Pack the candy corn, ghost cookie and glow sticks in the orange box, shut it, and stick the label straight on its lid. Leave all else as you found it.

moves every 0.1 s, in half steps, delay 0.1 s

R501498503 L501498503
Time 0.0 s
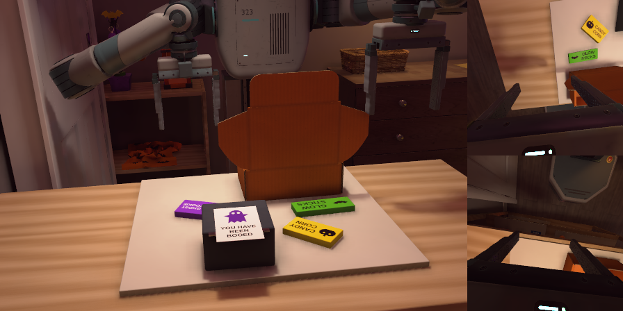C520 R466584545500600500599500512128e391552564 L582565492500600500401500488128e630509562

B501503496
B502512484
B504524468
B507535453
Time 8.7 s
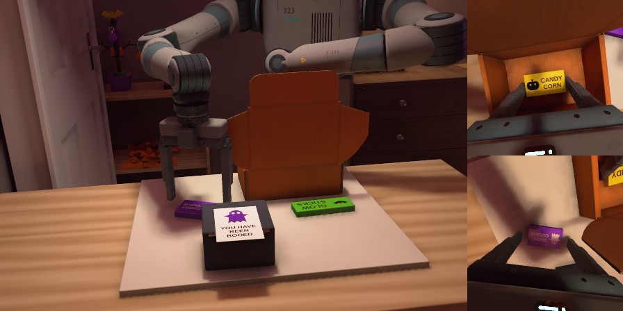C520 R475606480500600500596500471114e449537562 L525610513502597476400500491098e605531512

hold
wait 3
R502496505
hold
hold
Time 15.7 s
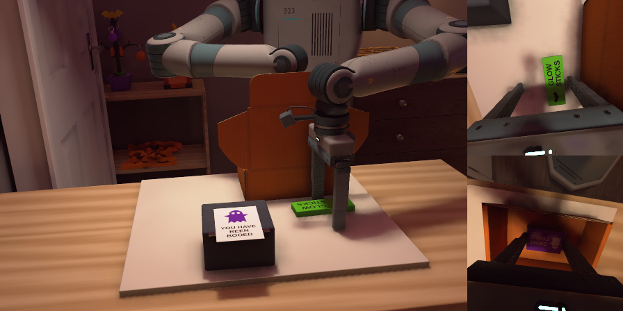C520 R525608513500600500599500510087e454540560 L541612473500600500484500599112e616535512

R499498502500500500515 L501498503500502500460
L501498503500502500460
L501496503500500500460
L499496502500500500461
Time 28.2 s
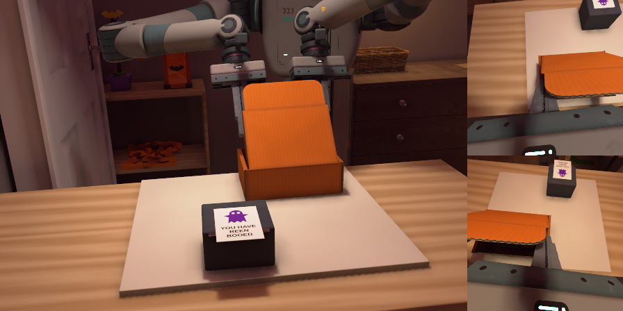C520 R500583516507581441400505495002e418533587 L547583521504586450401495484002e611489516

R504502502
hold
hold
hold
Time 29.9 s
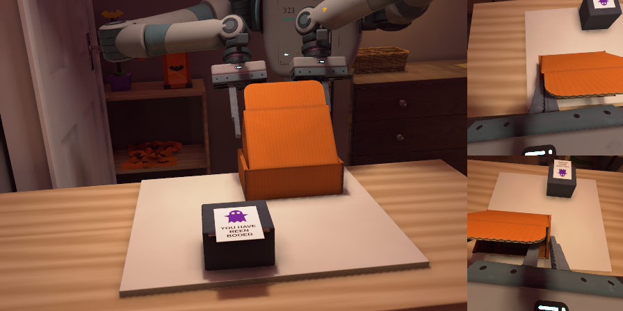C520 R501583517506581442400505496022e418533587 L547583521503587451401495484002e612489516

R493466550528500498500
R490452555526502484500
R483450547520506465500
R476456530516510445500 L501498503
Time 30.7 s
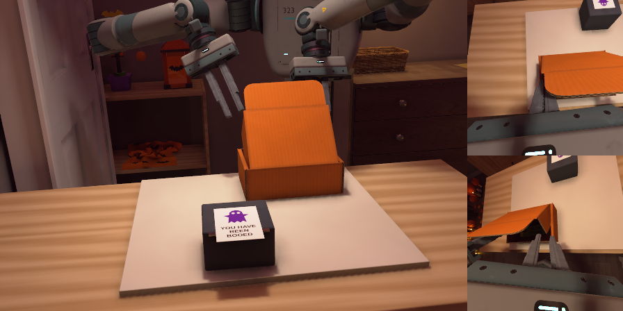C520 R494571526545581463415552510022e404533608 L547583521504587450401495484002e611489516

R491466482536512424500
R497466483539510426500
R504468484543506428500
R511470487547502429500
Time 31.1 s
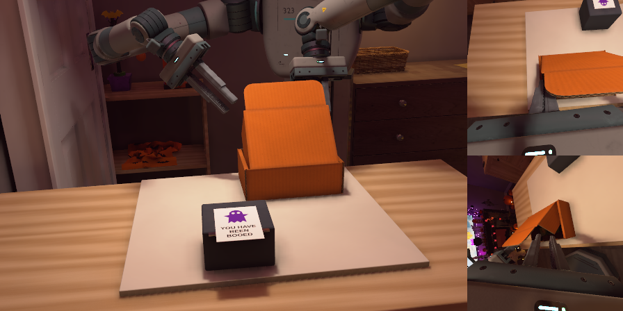C520 R493565523575561475446579530022e403541613 L547583521504587450401495484002e611489516

R517472488549498433500
R521474495553494435500
R521476499556490438500
R519476503557486439500
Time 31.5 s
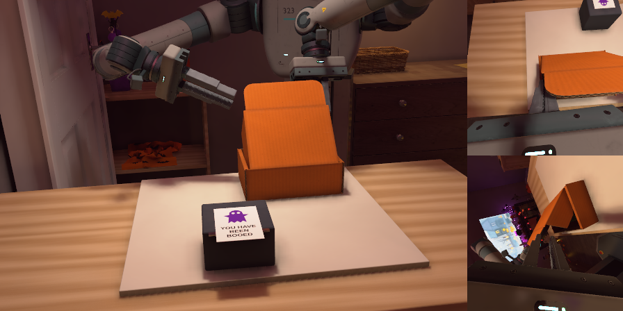C520 R495561521594532492477581554022e408552608 L547583521504587450401495484002e611489516

R522478504556482445500
R532482507549482455500
R545486509537484467500
R554490509521490481500 L502498501
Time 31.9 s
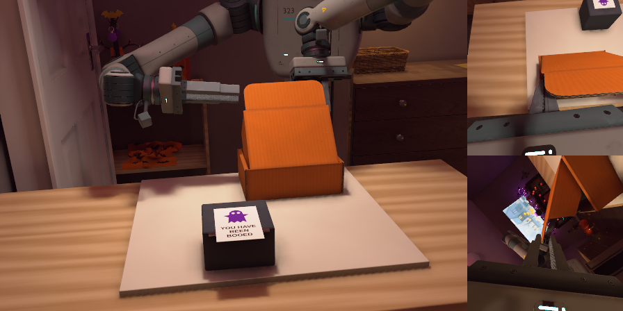C520 R500558522600504507492565575022e416560600 L547583521504587450401495484002e611489516

R551494510509496491500
R535496506
hold
hold
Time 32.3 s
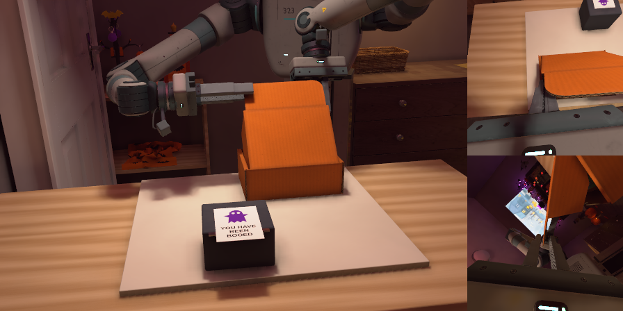C520 R506558523600500509493563578022e418563599 L547583521504587450401495484002e611489516

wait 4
R504498500
hold
hold
hold
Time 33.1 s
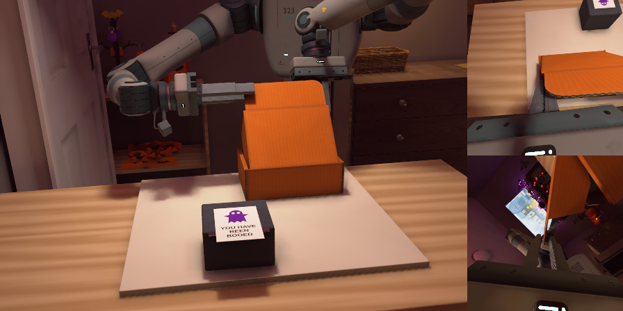C520 R507558522600500509493563578022e418563599 L547583521504587450401495484002e611489516

R502498501500500500478 L502498501500500500520
hold
hold
R503500504
L501498503
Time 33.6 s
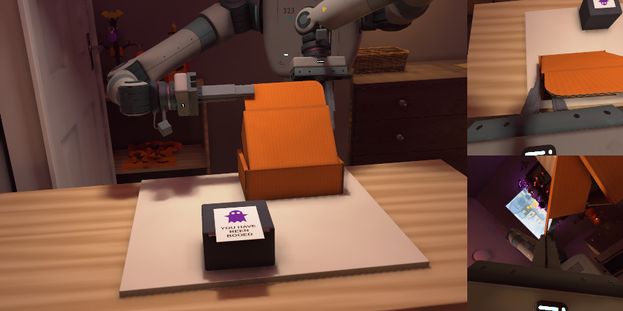C520 R507558522600500509493563577002e419563599 L547583521504587451401496484022e612489516

L498486521504500502500
L498470544511500501500
L492448565513500502500
L487428576511500501500
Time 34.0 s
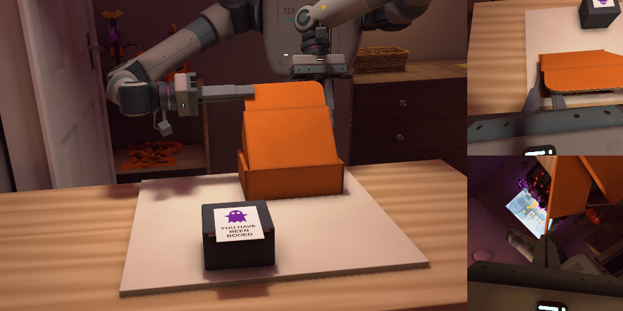C520 R507558522600500509493563577002e418563599 L547580525503588454401496484022e611486517

L474404570513502500500
R503500504500500500500 L462382557518502500500e496422534
R501512516480500499500 L453366532522504500500
R498526530455500495500 L447360507527504500500
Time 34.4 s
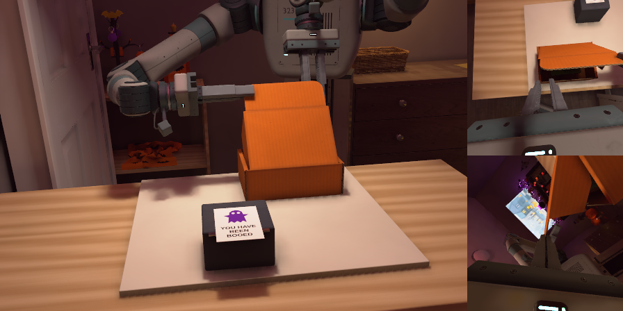C520 R507558522600500509493563577002e418563599 L542564536503592461401497485022e610474523

R498538539434500494500 L449384468535506502500
R499542538425500494500 L454418428541506503500
R499542529423500493500 L465482400541506503500
R500540522423500493500 L475544389537506503500
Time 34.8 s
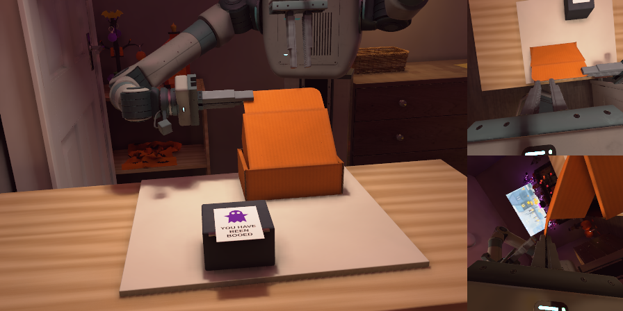C520 R506564529600500509496587549002e419571606 L533545530502598481401499488022e614474522

R501536516420500494500 L485594392528506503500
R502534510420500494500 L493618398519504503500
R502532505420500494500 L500624411511502501500e497594470
R504532502420500494500 L503622423506500501500e494582477
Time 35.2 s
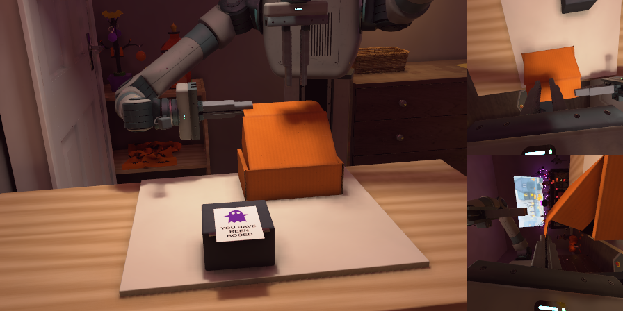C520 R506571531600500509500600505002e422579608 L529559512500600498400500491022e615492515

R504532497420500494500 L505606445
R504530493420500494500 L504586469500500500500
R504528488422500495500 L504560493
R504526487422500495500 L502538510
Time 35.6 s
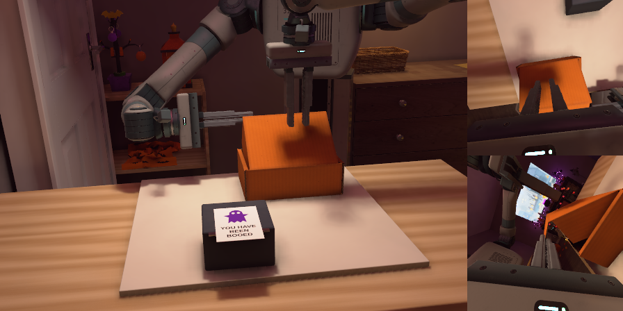C520 R506576530600500509504592460002e428585608 L530576503500600501400500491022e614501513

R504524484422500495500 L501524516
R504522482425500494500 L500516518
R504510491463500497500 L501510512
R502496505513502502500
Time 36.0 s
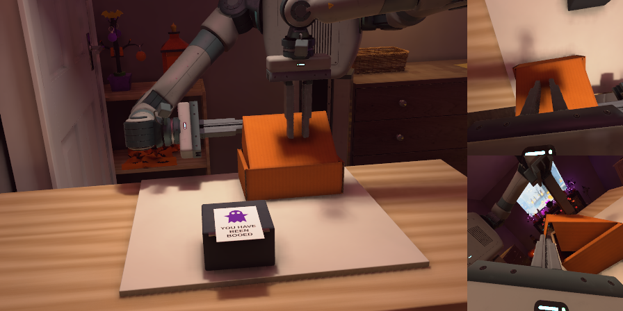C520 R506581527600500510507566425002e433589605 L529581505500600500400500491022e614503513

R503482517553502506500
R500474522570500508500
R499470520576500509500
R499470515576500509500
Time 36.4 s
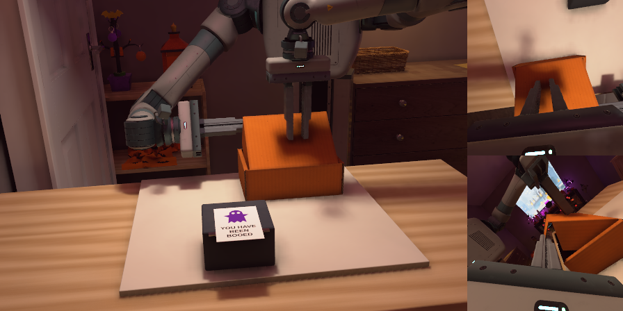C520 R506578529600499509505584446002e428586608 L529581506500600500400500491022e614503513

R499476511557500506500
R501486507
hold
hold
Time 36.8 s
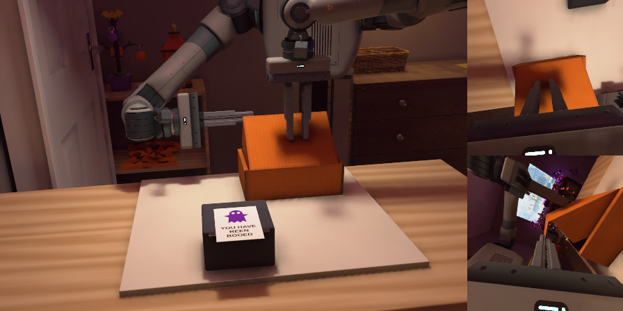C520 R506575531600500509503597474002e425583609 L529581506500600500400500491022e614503513

hold
R501498503499500502528
hold
hold
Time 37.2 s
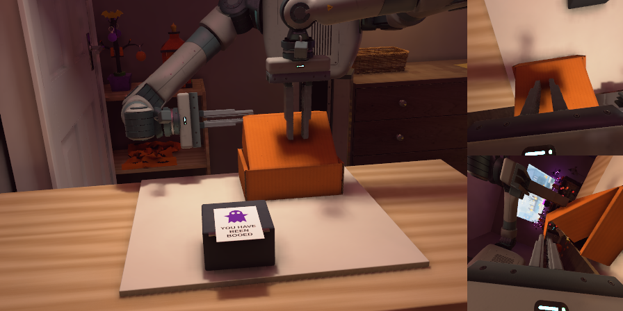C520 R506575531600500509502597474022e425583609 L529581506500600500400500491022e614503513

R502498501
R489498499
R459498497
R434500507505498507500
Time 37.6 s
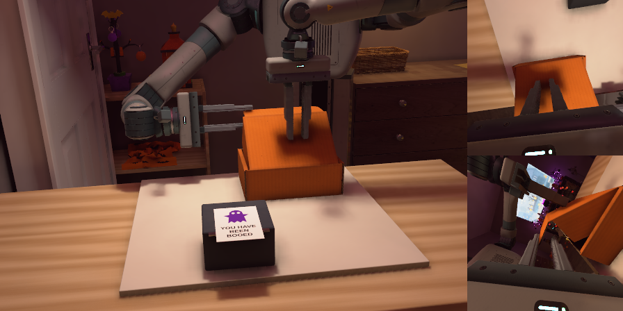C520 R505575531600500509502597474030e424582609 L529581506500600500400500491022e614503513

R432502538520496523500
R459502564532494538500
R505498579540494549500
R551496572543496553500 L503500504
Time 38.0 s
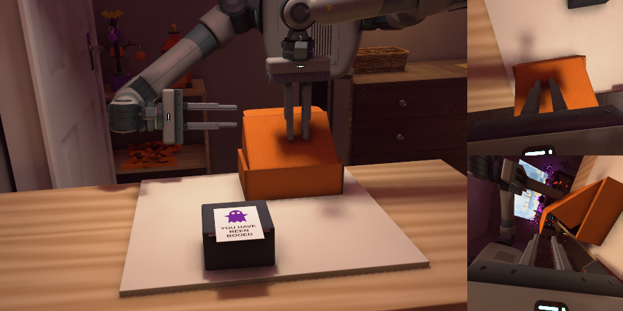C520 R495575535599510511492598483030e418576612 L529581506500600500400500491022e614503513

R588498553539498551500 L502504505
R607502531535502547500 L503508508
R611502515529504539500 L502510510
R601502508522504531500 L502510510
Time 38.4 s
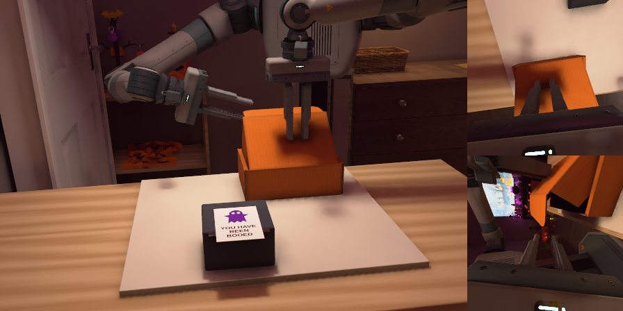C520 R507575545592535518463593506030e413566611 L529582506500600500400500491022e614503513

R580502506515504523500
R557500506510502516500
R531498504
R514498503
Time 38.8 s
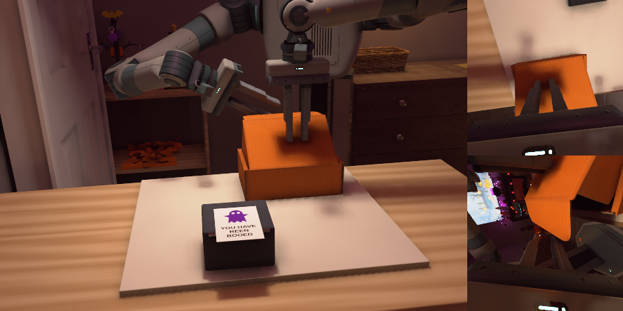C520 R522576546585548521449584517030e417561600 L529583507500600500400500491022e613504513

hold
hold
R502496487502500501500
R502498474 L501502503
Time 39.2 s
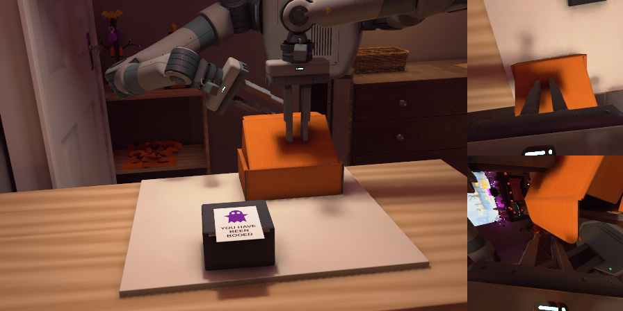C520 R523576546585548521448584518030e417561599 L529583507500600500400500491022e614504513

R502508470491500500500
R504524475479500498500
R502536483469500496500
R504540484466500496500
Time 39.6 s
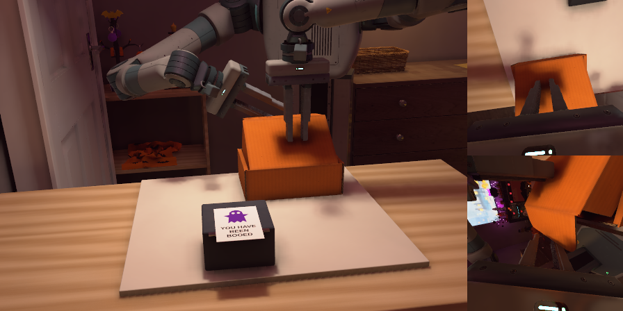C520 R523579542585549517449585511030e418563599 L529583507500600500400500491022e613504513

R504540479468500497500
R504536475470500498500
R505530467466500496500
R505522462463500497500
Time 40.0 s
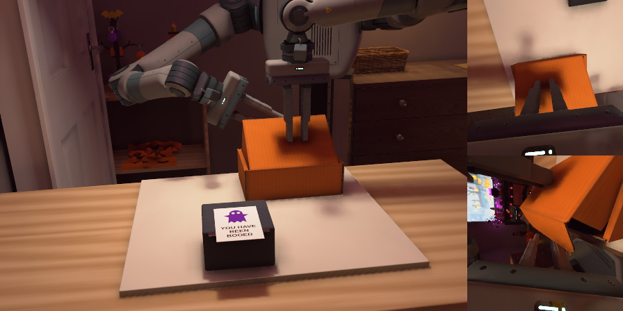C520 R523586538586550508450587495030e419567602 L529583507500600500400500491022e613504513

R506512456463500497500
R505504458468500497500
R505498467477500497500
hold
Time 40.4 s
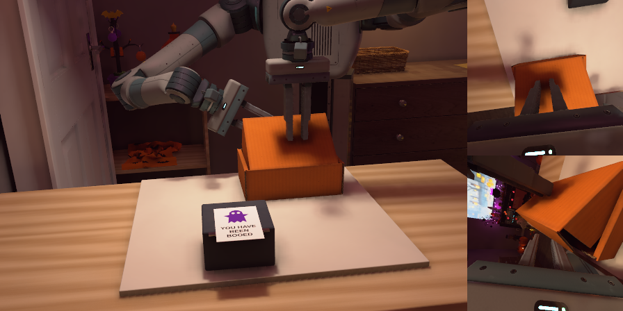C520 R524588532587549499452585479030e420570603 L529582506500600499400500490022e614503513

L501514512
L501522516
L499530520
L499534520
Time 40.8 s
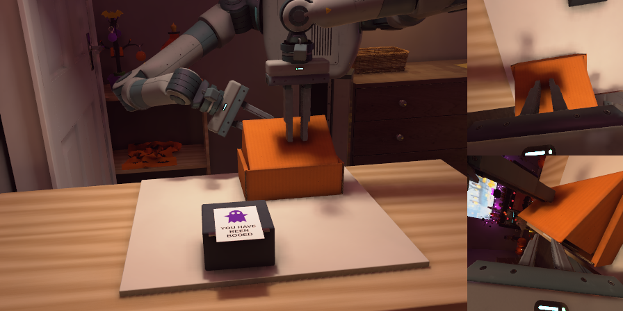C520 R524588531587549498452585478030e421571602 L529584508500600500400500490022e613504512

L500528513
R500494500 L500520509
R500490509 L501518507
R498486521 L501520507
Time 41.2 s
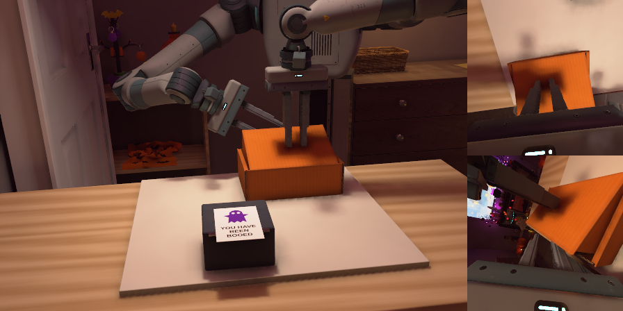C520 R524588531587549498452585478030e421571602 L529587509500600500400500491022e613506512

R497482532 L501526507
R493478537 L501530507
R468468533 L500528504
R442458522 L501526503
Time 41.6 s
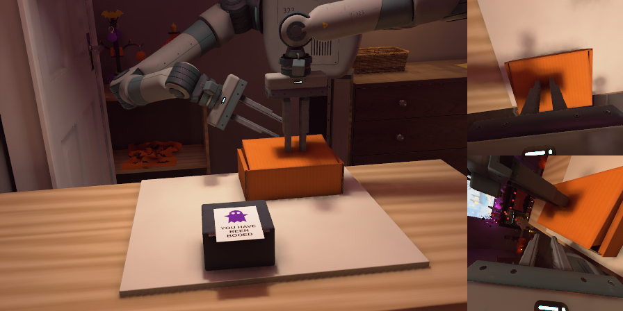C520 R523585536587549497452585477030e418570605 L529591510500600500400500491022e613508512

R430456514 L502520501
R437460509 L502516501e494508499
R462474505 Le496502500
hold
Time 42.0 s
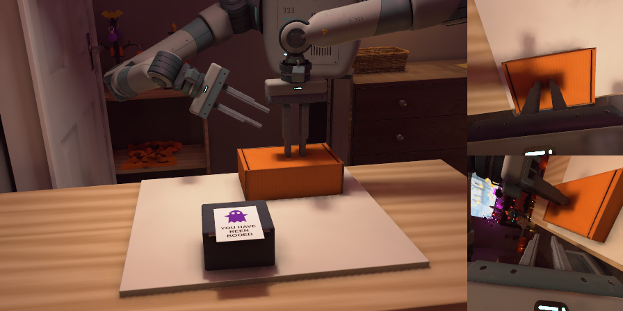C520 R511578538587549497452585477030e412564612 L529594511500600500400500491022e612510512

hold
hold
hold
R510500494503502521500 L502470496499500506508
R517498484506502546500 L503440490499500515500
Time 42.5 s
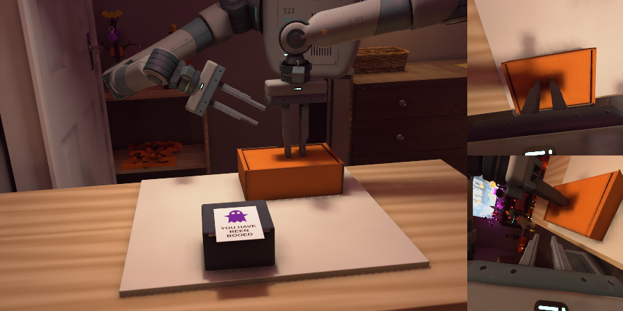C520 R511577538587549498452585477030e411564612 L529594511500600500400500491022e612509512

R527494473508504569500 L510420471497500537500
R529494470508506582500 L520426452496502556500
R528492467507508589500 L528442431495502572500e676542523
R524490465506510590500 L531454420494502575500
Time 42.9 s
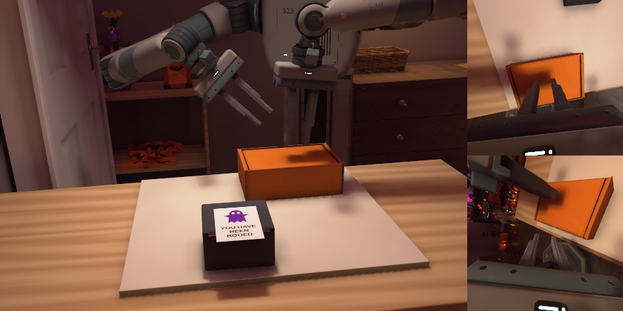C520 R515577534562579499423561482030e418545590 L530583505478598499403478491030e634510514

R519486467504510587500 L534464410494500575500
R515484470503510580500 L539472405494500575500
R512484477501508565500 L542480403494500575500
R509486482500506549500 L545484402494500575500
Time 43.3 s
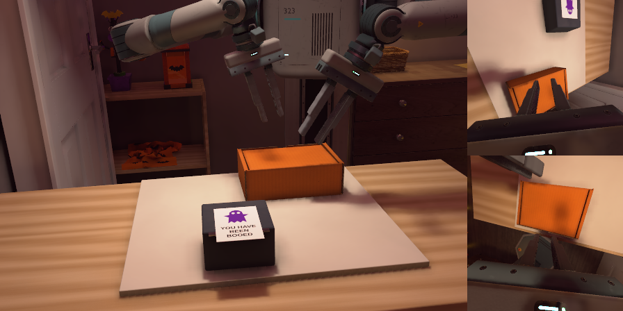C520 R518575528517599500402517489030e438525568 L536577490438578497422438493030e660525522

R504490491499504529500 L546486400492498574500
L548488399493498572500
R497498501 L548488403494498566500
L547490411495498560500
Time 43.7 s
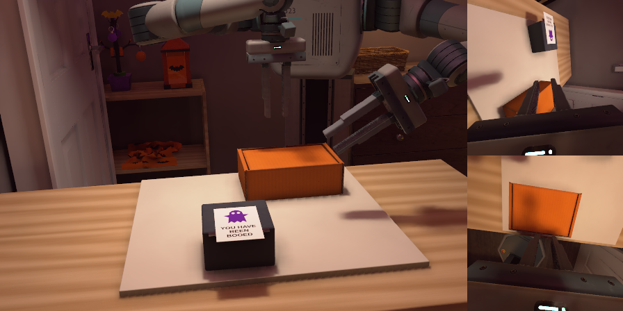C520 R519574526499600500400499491030e444520564 L544575472411546495455411496030e670546531

L538490429494498548500
L528492449495498538500
L513492473
L505494489499500511500
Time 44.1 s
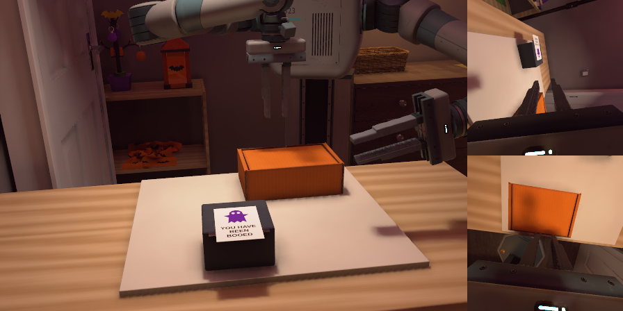C520 R519574526500600500400500491030e444520564 L551574461403522493478402498030e668558533

L500496500
hold
hold
hold
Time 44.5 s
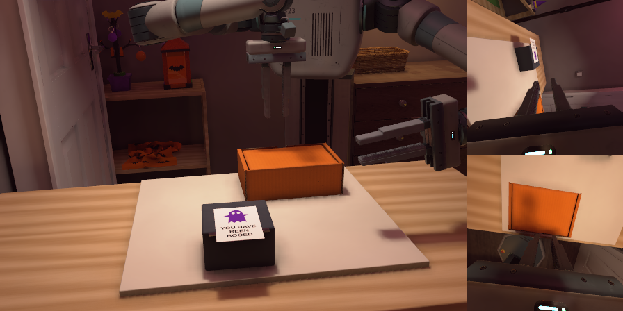C520 R519574526500600500400500491030e444520564 L552573459402517493483401499030e667561534

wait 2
R496500503 L496498503
hold
L496496503
R498498504
hold
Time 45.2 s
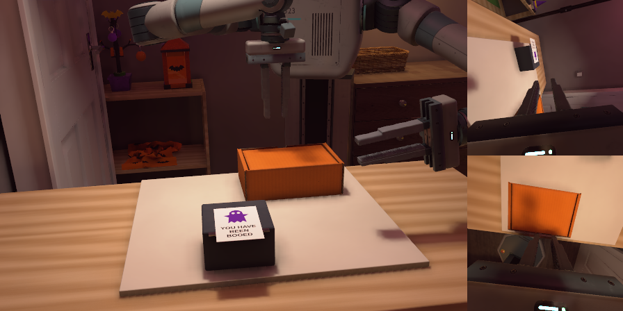C520 R519574526500600500400500491030e444520564 L551573459402517493483401499030e667561534

L498498504
hold
B503497500
B510490500
B521479501
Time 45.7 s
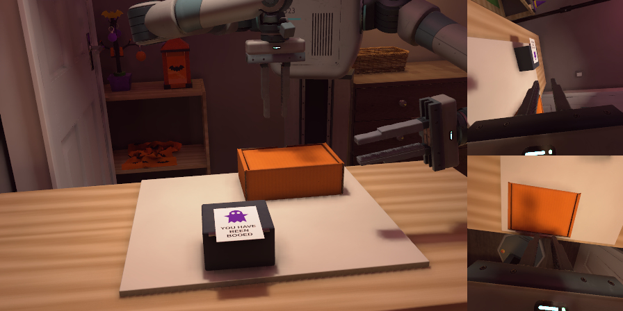C520 R518574525499600499400499491030e442520563 L550573459402517493483401499030e665561533

B531468502
B538461502
B541458502
B540459502
